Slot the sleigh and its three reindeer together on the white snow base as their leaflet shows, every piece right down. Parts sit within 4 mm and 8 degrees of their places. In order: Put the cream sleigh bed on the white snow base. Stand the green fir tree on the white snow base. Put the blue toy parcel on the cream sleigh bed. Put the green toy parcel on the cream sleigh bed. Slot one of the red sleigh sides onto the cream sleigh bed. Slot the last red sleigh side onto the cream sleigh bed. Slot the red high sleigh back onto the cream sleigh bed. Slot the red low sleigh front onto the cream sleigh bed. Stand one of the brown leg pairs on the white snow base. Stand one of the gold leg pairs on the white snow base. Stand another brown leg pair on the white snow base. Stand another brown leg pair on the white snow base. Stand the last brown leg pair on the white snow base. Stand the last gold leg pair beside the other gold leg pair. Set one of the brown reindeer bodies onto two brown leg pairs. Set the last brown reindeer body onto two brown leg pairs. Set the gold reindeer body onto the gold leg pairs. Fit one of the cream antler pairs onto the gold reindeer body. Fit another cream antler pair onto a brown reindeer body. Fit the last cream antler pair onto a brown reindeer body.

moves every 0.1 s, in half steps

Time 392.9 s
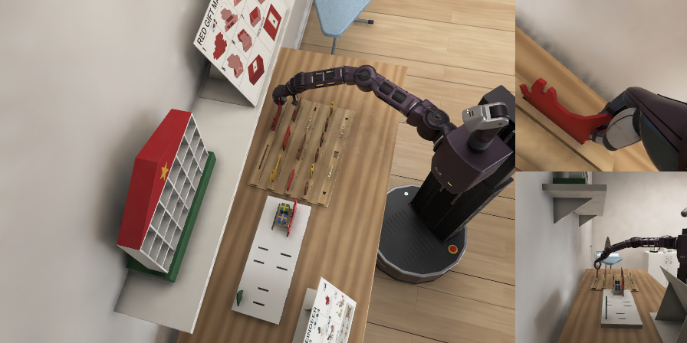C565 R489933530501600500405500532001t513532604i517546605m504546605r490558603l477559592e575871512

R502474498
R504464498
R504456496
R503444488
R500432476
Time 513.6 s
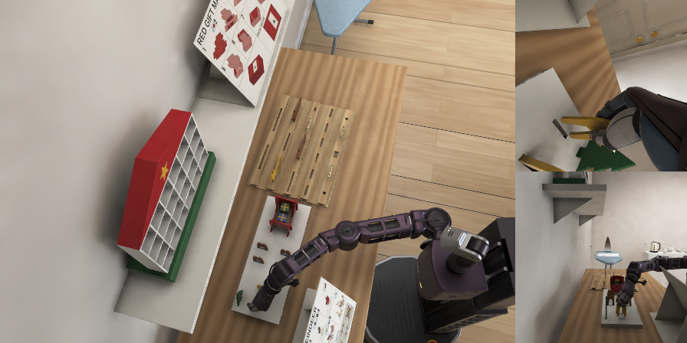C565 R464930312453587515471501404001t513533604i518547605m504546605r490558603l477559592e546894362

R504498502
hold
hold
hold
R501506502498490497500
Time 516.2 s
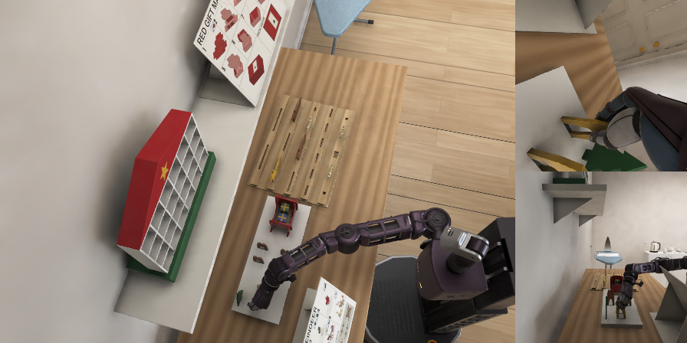C565 R464933313454588509480500402003t511530605i517546606m503546606r490558603l477559592e546896360

Rt499505500m500496500
Rt500508498i500493498m501496499
R502500499t501511496i501495498m501497497
R502504499
R502508496
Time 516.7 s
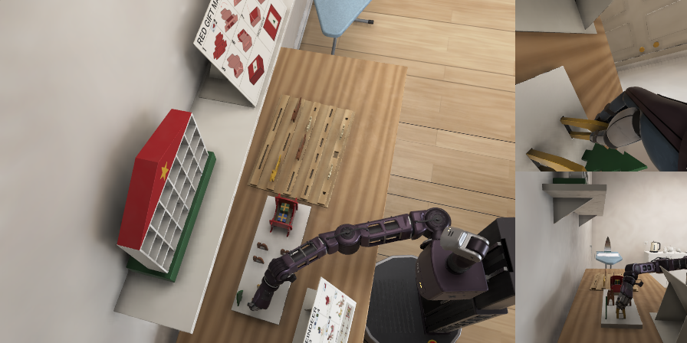C565 R464934313454588509480499402002t510531605i518545606m503546605r490558603l477559592e546896359

R502510496
R502500499t500503499i500501500m500500499
Rt501505498i500504500
Rt502507497i500507500
Rt503509497m500497500
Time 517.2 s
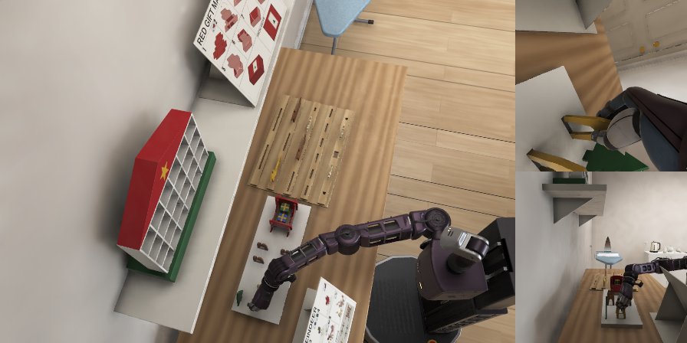C565 R464934313454588509480500402003t511533604i518551606m503548605r490558603l477559592e546896359

Rt503509497i500499499m501495500
Rt502507498m501493499
hold
R503494501
R503490501
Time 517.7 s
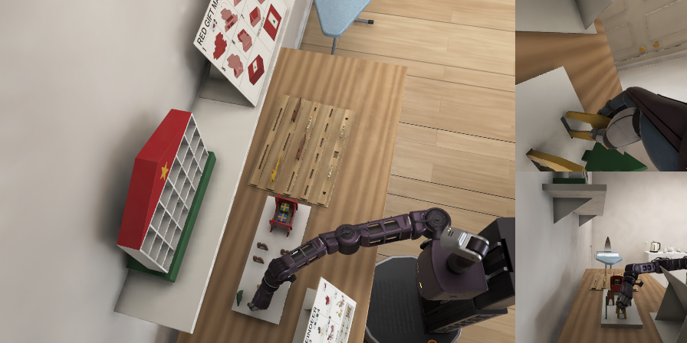C565 R464933313454588509480500402002t513534604i518552606m504546607r490558603l477559592e546896359

R502490499
hold
hold
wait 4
R503500498
hold
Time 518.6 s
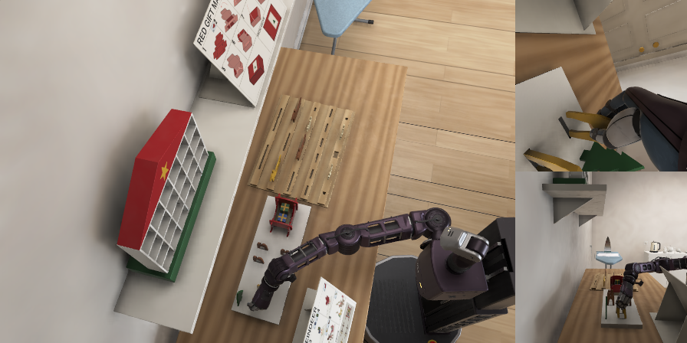C565 R464933313454588509480500402002t513534604i518552606m504546607r490558603l477559592e546895359

hold
R503498501499496503500
R505500504505468511500
R507502510508444519500
R506502505506454515500
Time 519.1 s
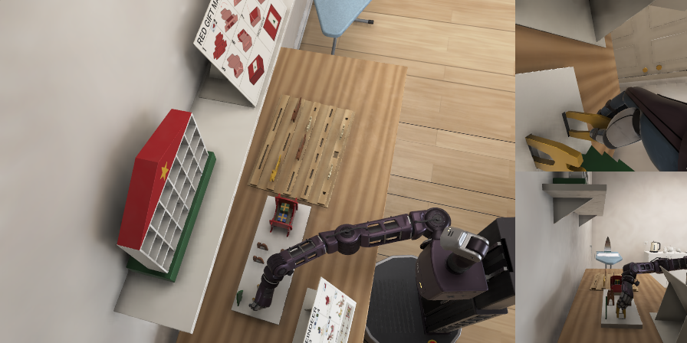C565 R464933314446584499505502400002t513534604i518552606m504546607r490558603l477559592e546896359

R506500501503480508500
hold
hold
R502500499
hold
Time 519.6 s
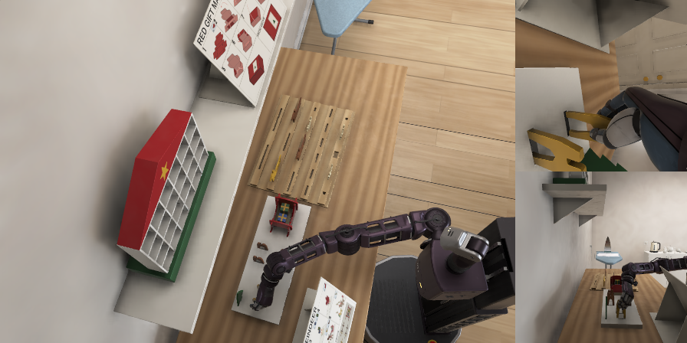C565 R464933314445583498508503400002t513534604i518552606m504546607r490558603l477559592e546896359

hold
hold
R502498499
R502500499
R502502499e507488468
R502504499e509490470
